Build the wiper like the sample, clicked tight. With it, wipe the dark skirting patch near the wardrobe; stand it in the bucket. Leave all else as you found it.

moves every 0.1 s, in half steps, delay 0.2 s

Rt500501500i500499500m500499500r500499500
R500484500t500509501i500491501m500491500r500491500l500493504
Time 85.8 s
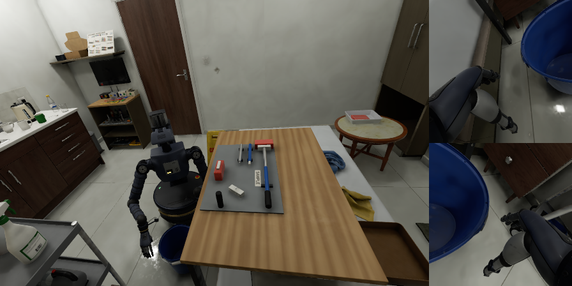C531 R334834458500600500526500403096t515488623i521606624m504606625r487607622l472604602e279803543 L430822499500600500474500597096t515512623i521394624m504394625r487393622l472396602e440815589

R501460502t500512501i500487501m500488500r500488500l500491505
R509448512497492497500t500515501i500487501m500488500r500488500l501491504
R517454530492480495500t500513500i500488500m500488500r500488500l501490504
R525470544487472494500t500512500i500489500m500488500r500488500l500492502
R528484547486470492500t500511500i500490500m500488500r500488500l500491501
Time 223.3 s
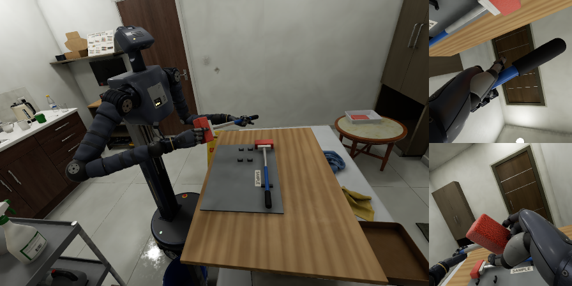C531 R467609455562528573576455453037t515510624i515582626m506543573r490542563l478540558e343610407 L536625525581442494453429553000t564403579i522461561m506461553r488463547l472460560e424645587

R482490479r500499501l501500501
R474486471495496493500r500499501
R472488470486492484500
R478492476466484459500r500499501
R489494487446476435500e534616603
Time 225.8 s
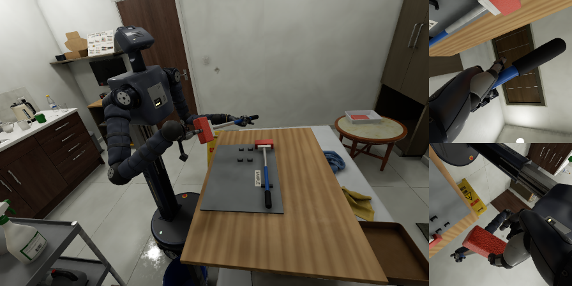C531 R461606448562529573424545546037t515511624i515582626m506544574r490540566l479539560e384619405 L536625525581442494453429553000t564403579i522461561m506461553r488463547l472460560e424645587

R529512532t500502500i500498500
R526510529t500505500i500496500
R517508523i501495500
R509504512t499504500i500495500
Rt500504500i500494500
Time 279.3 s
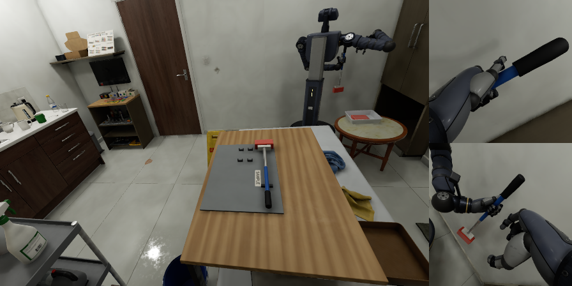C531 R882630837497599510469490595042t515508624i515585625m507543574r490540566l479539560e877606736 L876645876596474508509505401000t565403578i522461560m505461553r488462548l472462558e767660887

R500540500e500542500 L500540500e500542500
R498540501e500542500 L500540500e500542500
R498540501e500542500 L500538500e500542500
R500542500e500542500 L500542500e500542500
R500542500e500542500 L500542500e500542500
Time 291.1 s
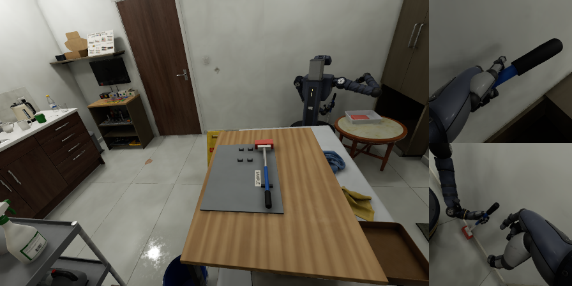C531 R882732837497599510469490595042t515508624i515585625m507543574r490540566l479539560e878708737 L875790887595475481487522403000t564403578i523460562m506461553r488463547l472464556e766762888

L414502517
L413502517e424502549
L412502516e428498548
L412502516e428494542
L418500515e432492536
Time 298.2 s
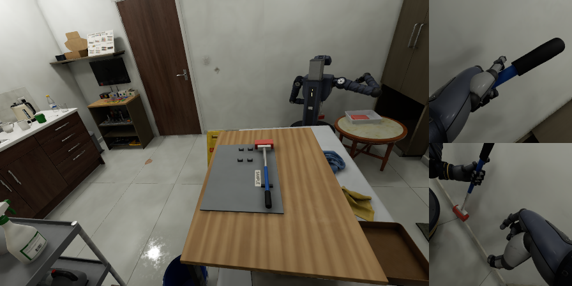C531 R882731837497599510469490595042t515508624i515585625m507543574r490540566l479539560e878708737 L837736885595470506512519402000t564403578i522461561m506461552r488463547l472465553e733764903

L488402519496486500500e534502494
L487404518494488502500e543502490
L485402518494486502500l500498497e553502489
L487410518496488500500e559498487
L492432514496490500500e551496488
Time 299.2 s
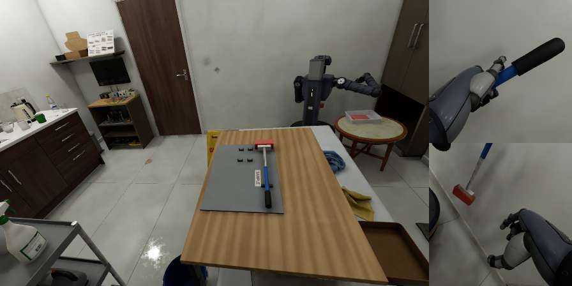C531 R882731837497599510469490595042t515508624i515585625m507543574r490540566l479539560e878708737 L832697893593472526530511405000t564403578i522461561m506461552r488463547l472465553e751764899

hold
L500500500498500501500
hold
hold
hold
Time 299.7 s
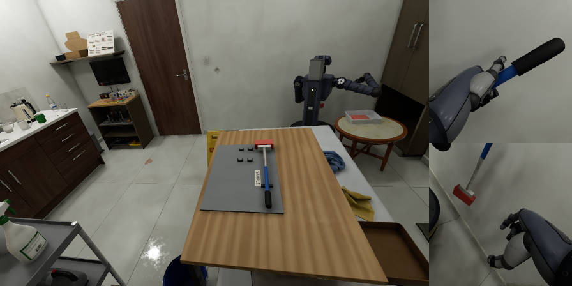C531 R882732837497599510469490595042t515508624i515585625m507543574r490540566l479539560e878708737 L832697893592472526530511405000t564403578i522461561m506461552r488463547l472465553e751764899

B500500491
B500500474
L501500497 B500500455
R500500496 B500500443
B500500439
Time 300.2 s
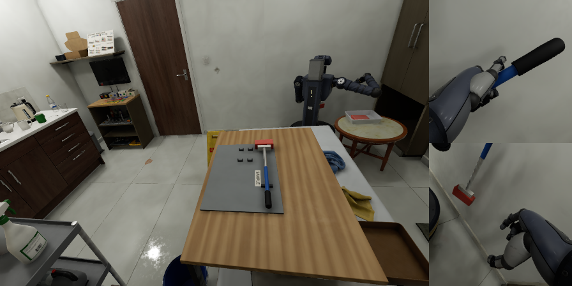C531 R883732832497599510474490596042t515508624i515585625m507543574r490540566l479539560e872708729 L836697890594472521525511404000t564403578i522461561m506461552r488463547l472465553e756764899

B500500443
B500500454
B500500470
R499500503
R500500504 B500500499
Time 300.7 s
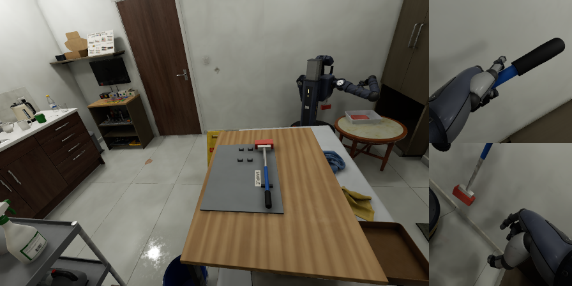C531 R884732808499599510493490599042t515508624i515585625m507543574r490540566l479539560e854709711 L849697874596472503506511401000t564403578i522461561m506461552r488463547l472465553e772764900

B500500500
B500500497
B500500494
B500500491
B500500489
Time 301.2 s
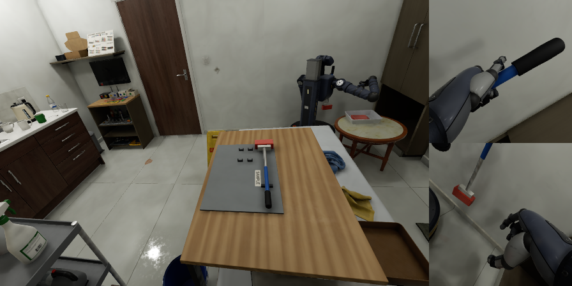C531 R884732806499599510495490599042t515508624i515585625m507543574r490540566l479539560e853708710 L850697873596472501504511401000t564403578i522461561m506461552r488463547l472465553e773764900

B500500489
B500500488
B500500487
B500500485
B500500484
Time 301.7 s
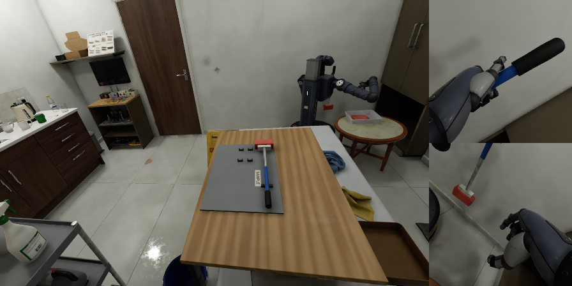C531 R883732802500599510499490599042t515508624i515585625m507543574r490540566l479539560e848708707 L852697870596472497500511401000t564403578i522461561m506461552r488463547l472465553e776764899

B500500483
B500500483
B500500483
B500500483
B500500482
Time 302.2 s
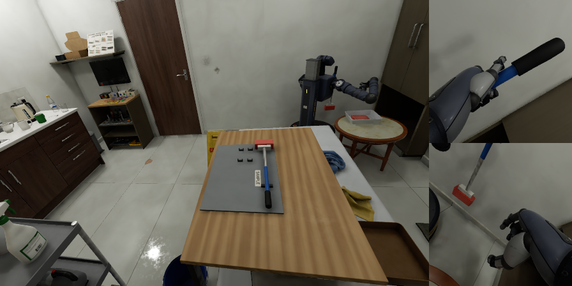C531 R882732795500599510505490599042t515508624i515585625m507543574r490540566l479539560e841708702 L855697864596472491494511401000t564403578i522461561m506461552r488463547l472465553e782764899

B500500482
B500500482
B500500483
B500500484
B500500484
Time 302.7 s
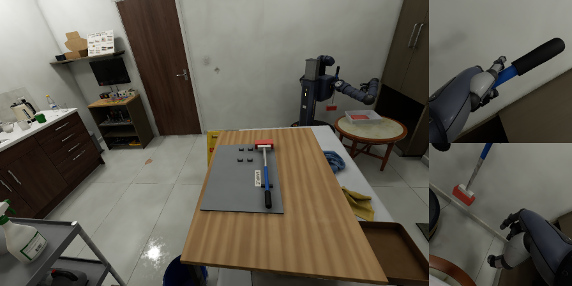C531 R880732787501599510511490599042t515508624i515585625m507543574r490540566l479539560e834708697 L858697858595472485487511401000t564403578i522461561m506461552r488463547l472465553e787764897

B500500485
B500500486
B500500487
B500500488
B500500490
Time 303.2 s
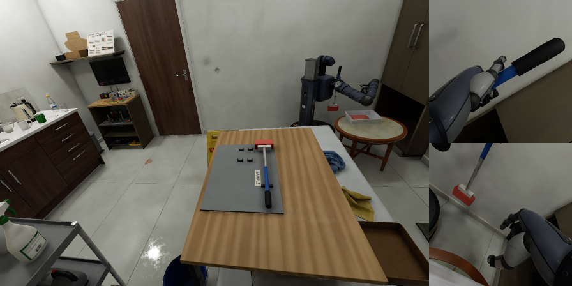C531 R879732781502599510517490598042t515508624i515585625m507543574r490540566l479539560e827708694 L861697853594472480482511402000t564403578i522461561m506461552r488463547l472465553e791764896

B500500491
B500500493
B500500494
B500500496
hold
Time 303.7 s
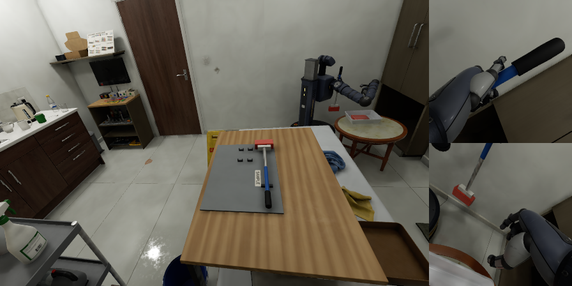C531 R877732777502599510520490597042t515508624i515585625m507543574r490540566l479539560e823708692 L862697850593472476479511403000t564403578i522461561m506461552r488463547l472465553e794764895

hold
hold
B500500499
B500500498
B500500497
B500500497
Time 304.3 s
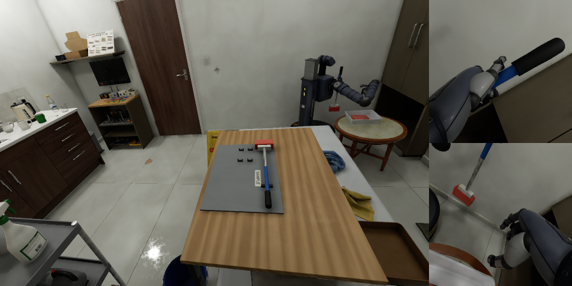C531 R877732776502599510521490597042t515508624i515585625m507543574r490540566l479539560e822708691 L862697849593472476478511403000t564403578i522461561m506461552r488463547l472465553e794764895

B500500496
B500500496
B500500495
B500500495
B500500494
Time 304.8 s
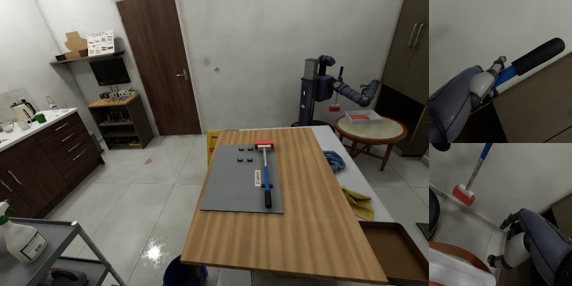C531 R877732775502599510522490597042t515508624i515585625m507543574r490540566l479539560e821708691 L863697848593472475477511403000t564403578i522461561m506461552r488463547l472465553e796764895

B500500494
B500500493
B500500493
B500500493
B500500493
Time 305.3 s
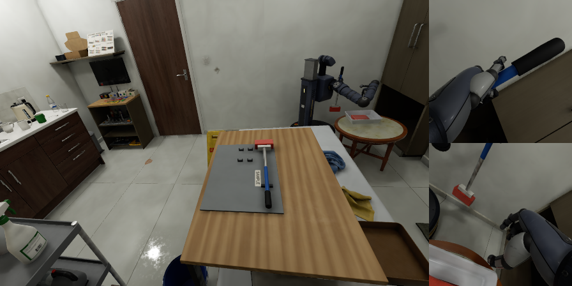C531 R876732772502599510524490596042t515508624i515585625m507543574r490540566l479539560e818708689 L863697846592472472474511404000t564403578i522461561m506461552r488463547l472465553e797764894

B500500492
B500500491
B500500491
B500500491
B500500491
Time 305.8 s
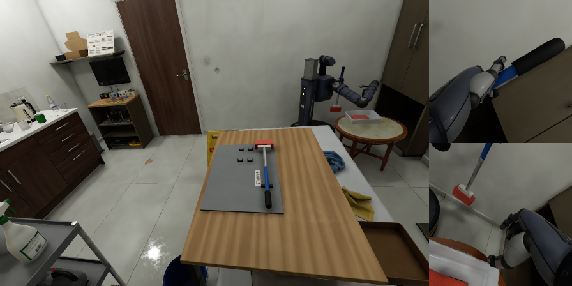C531 R874732769503599510527490596042t515508624i515585625m507543574r490540566l479539560e814708688 L864697843591472470472511405000t564403578i522461561m506461552r488463547l472465553e800764893

B500500491
B500500491
B500500491
B500500491
B500500491
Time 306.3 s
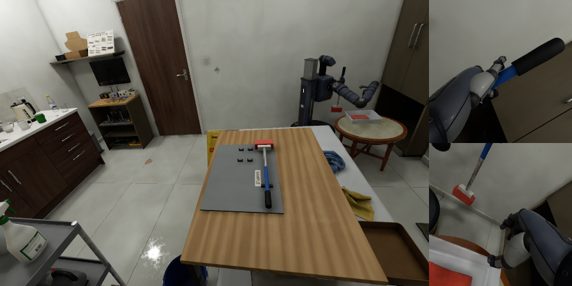C531 R873732765503599510530490595042t515508624i515585625m507543574r490540566l479539560e809708686 L865697839590472467468511406000t564403578i522461561m506461552r488463547l472465553e802764892

B500500491
B500500491
B500500492
B500500492
B500500492
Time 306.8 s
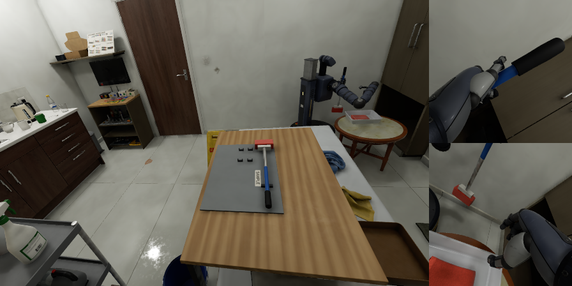C531 R871732762503599510534490594042t515508624i515585625m507543574r490540566l479539560e805708685 L866697836589472464465511407000t564403578i522461561m506461552r488463547l472465553e805764891

B500500492
B500500492
B500500493
B500500493
B500500494
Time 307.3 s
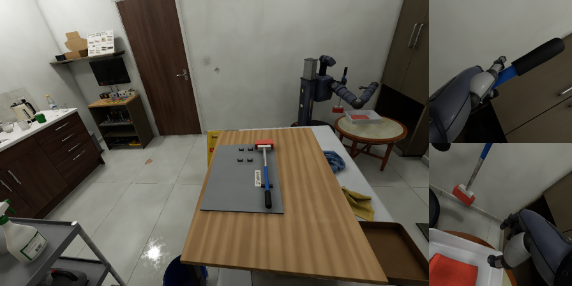C531 R869732759504599510536490593042t515508624i515585625m507543574r490540566l479539560e801708684 L866697833588472461463511408000t564403578i522461561m506461552r488463547l472465553e807764889

B500500494
B500500495
B500500495
B500500496
B500500496
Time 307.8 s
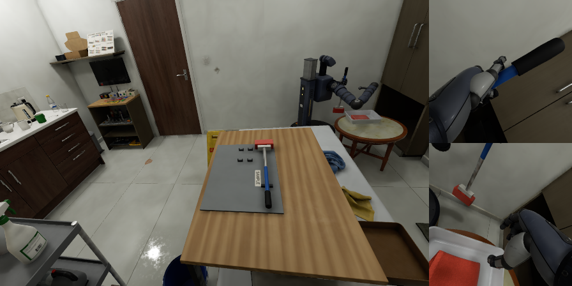C531 R868732756504599510538490592042t515508624i515585625m507543574r490540566l479539560e799708683 L867697831587472459461511409000t564403578i522461561m506461552r488463547l472465553e809764889

B500500497
B500500497
hold
B500500499
hold
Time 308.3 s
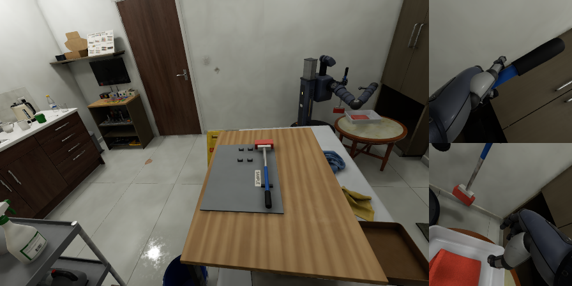C531 R867732755504599509539490591042t515508624i515585625m507543574r490540566l479539560e797708683 L867697830586472458459511409000t564403578i522461561m506461552r488463547l472465553e809764888

B500500496
B500500486
B500500470
R499498498 B500500454
R499498496 L499498498 B500500441
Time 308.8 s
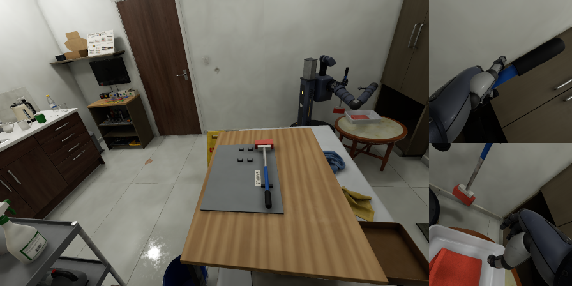C531 R866732752504599509542490590042t515508624i515585625m507543574r490540566l479539560e792708682 L867697827585472456457511410000t564403578i522461561m506461552r488463547l472465553e812764886

B500500434
R497500499 B500500431
B500500433
B500500438
B500500449
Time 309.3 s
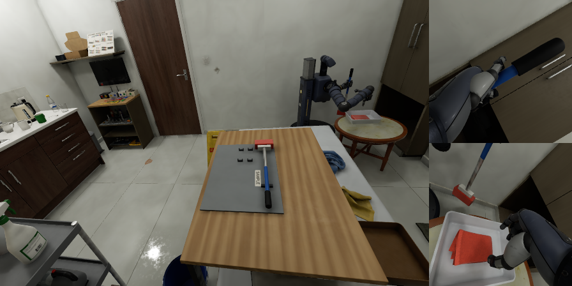C531 R848731731506599508561490578042t515508624i515585625m507543574r490540566l479539560e759709680 L867697804573472437438511423000t564403578i522461561m506461552r488463547l472465553e828764873

R501500502 B500500462
B500500479
R503500501 L501500502 B499500493
R503500501 B496500501
B491500502
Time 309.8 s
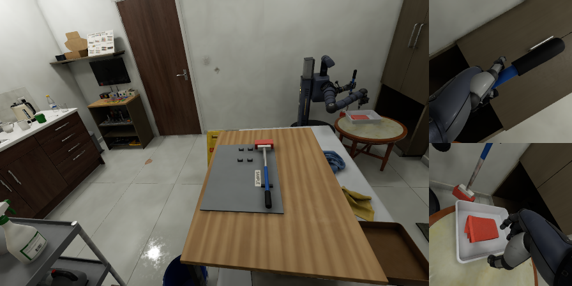C531 R835732720508599507572490568042t515508624i515585625m507543574r490540566l479539560e742709682 L864697789563472428427511432000t564403578i522461561m506461552r488463547l472465553e834764865

B485500501
B479500501
L499498503 B474500501
B470500501
B465500501
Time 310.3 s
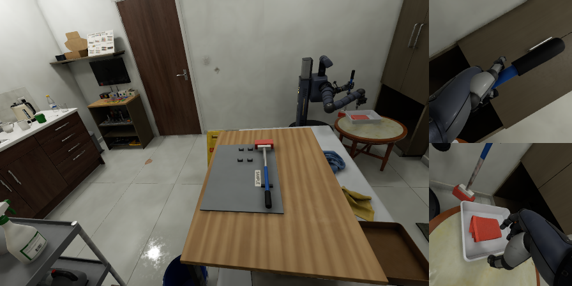C531 R828732722507599507572490569042t515508624i515585625m507543574r490540566l479539560e734708683 L857697791563472428427511432000t564403578i522461561m506461552r488463547l472465553e825764868

B460500501
B456500501
B452500501
B448500501
B444500501
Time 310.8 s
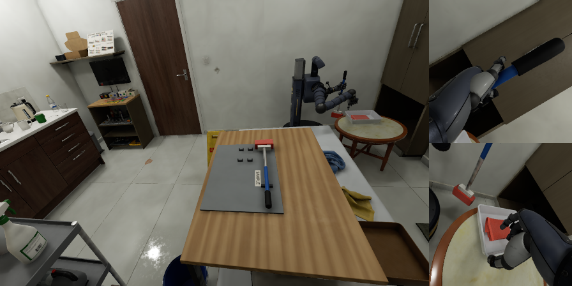C531 R808732727507599507572490569042t515508624i515585625m507543574r490540566l479539560e713708688 L837697796563472428427511432000t564403578i522461561m506461552r488463547l472465553e804764873

B440500502
B437500502
B434500502
B432500502
B429500502
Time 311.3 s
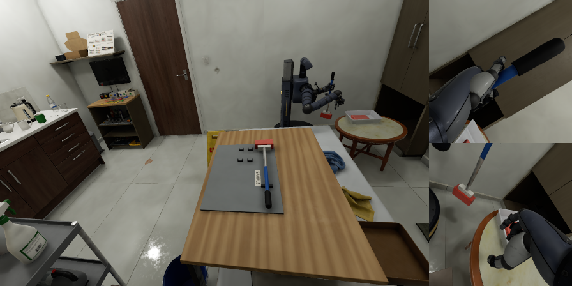C531 R778732734507599507571490569042t515508624i515585625m507543574r490540566l479539560e682708695 L806697804564472428428511432000t564403578i522461561m506461552r488463547l472465553e772764880

B428500502
B426500502
B425500502
B425500502
B425500502
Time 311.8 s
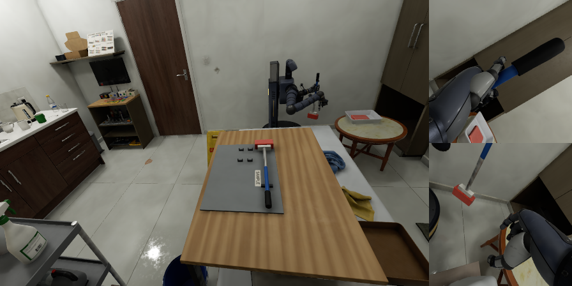C531 R741732743507599507571490570042t515508624i515585625m507543574r490540566l479539560e645708703 L769697813564472429428510431000t564403578i522461561m506461552r488463547l472465553e733764889

B425500502
B425500502
B425500502
B426500502
B428500502
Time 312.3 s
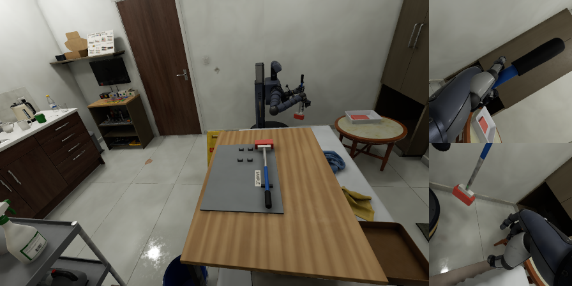C531 R702732752507599507570490570042t515508624i515585625m507543574r490540566l479539560e606708711 L729697822565472429429511431000t564403578i522461561m506461552r488463547l472465553e693764898

B431500502
B433500502
B436500502
B438500502
B442500502
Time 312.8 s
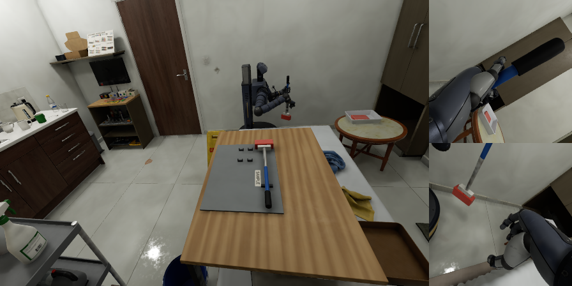C531 R666732760507599507570490571042t515508624i515585625m507543574r490540566l479539560e571708719 L692697830565472430429511430000t564403578i522461561m506461552r488463547l472465553e657764906

B445500502
B449500501
B453500501
B458500501
B462500501
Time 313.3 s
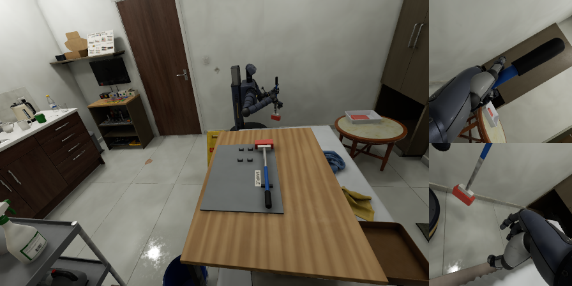C531 R637732766507599507570490571042t515508624i515585625m507543574r490540566l479539560e543708724 L663697836566472430430511430000t564403578i522461561m506461552r488463547l472465553e628764912

B466500501
B471500501
B477500501
B482500500
B487500500
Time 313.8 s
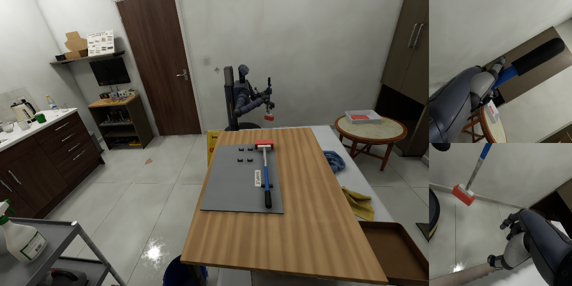C531 R619731770507599507569490571042t515508624i515585625m507543574r490540566l479539560e527708727 L645697840566472430430511430000t564403578i522461561m506461552r488463547l472465552e611764915

B492500499
hold
hold
B500500500
B495500500
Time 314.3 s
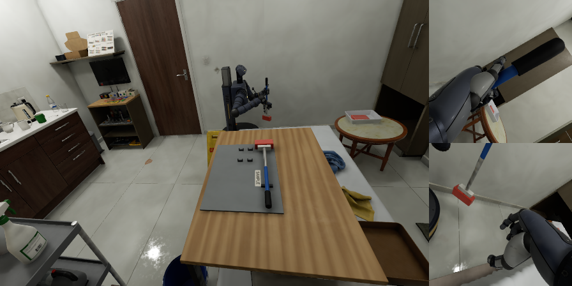C531 R614732771507599507569490571042t515508624i515585625m507543574r490540566l479539560e523708728 L640697841566472430430511429000t564403578i522461561m506461552r488463547l472465553e607764916

B484500500
B470500500
B458500500
B448500501
B441500501
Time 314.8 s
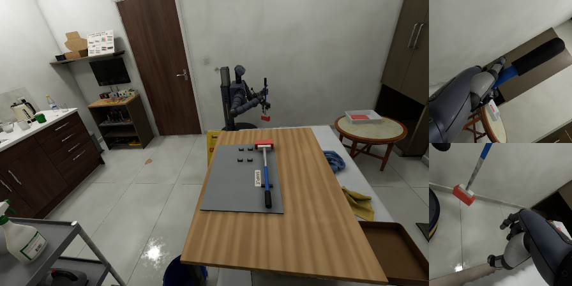C531 R606732772507599508569490571042t515508624i515585625m507543574r490540566l479539560e512708730 L632697842566472430430511430000t564403578i522461561m506461552r488463547l472465552e596764918

B438500501
B439500500
B443500500
B451500500
B461500500
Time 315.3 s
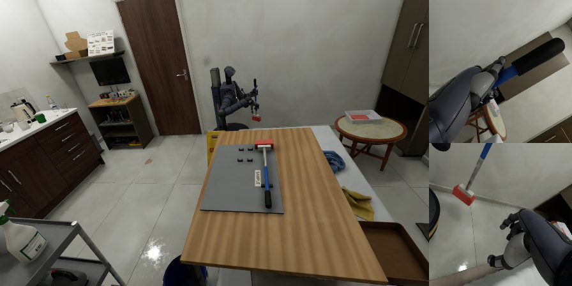C531 R575732778507599507569490571042t515508624i515585625m507543574r490540566l479539560e481708736 L601697849566472430430511429000t564403578i522461561m506461552r488463547l472465552e565764924

B474500500
B487500500
B496500501
B497500502
B493500505
